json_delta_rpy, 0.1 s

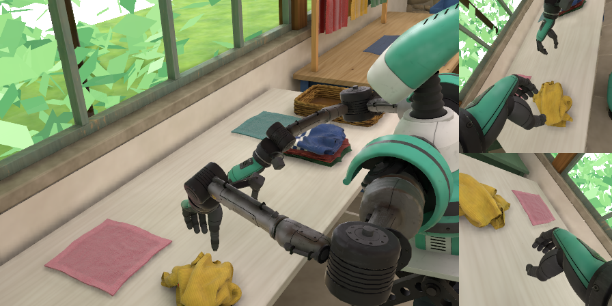R 497 77 112, 5 3 -100, 82 58 6, 40, tips 15 21 124, 21 76 125, 4 77 125, -12 77 122, -27 79 109. L 396 352 215, 0 0 -100, -71 70 0, 51, tips 15 -14 124, 21 -80 125, 4 -80 125, -13 -80 122, -27 -82 110. Base. Camera -175 1086 880, 51 -73 -45, -84 -54 -7

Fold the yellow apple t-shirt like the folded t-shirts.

{"right": {"position": {"x": 0.2, "y": 2.2, "z": -0.7}, "grip": 0.46}, "left": {"position": {"x": 0.6, "y": 0.7, "z": 0.1}, "rotation": {"roll": -0.3, "pitch": -0.1, "yaw": 0.6}}}
